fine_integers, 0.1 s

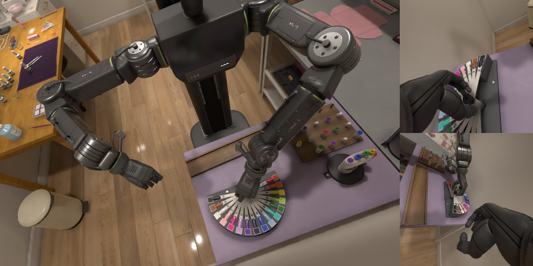R 419 -312 210, 0 0 -100, 65 76 0, 6, tips 15 26 91, 15 53 92, 5 37 62, -8 34 56, -18 33 50. L 525 -50 70, -1 2 -100, -63 78 2, 28, tips 13 -19 104, 20 -59 105, 5 -60 105, -8 -34 53, -18 -33 48. Base. Camera 684 -107 809, -51 -2 -86, 30 93 -20
41885,-31236,21045,-10917,-29449,-31,580,1474,2632,9094,1494,5267,9191,506,3678,6241,-830,3401,5558,-1768,3322,4955,52468,-4996,6989,10444,-29558,-301,2754,1257,-1941,10421,2018,-5932,10530,545,-5977,10519,-839,-3364,5320,-1847,-3344,4847,0,0,0

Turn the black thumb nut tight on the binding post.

41909,-31123,21085,-10916,-29458,-16,582,1466,2641,9093,1489,5253,9182,501,3695,6190,-834,3405,5508,-1789,3325,4933,52795,-4979,7216,17894,-25832,-54,2776,1281,-1974,10424,2016,-5939,10528,548,-5917,10521,-841,-3361,5407,-1747,-3344,4947,-3,0,1
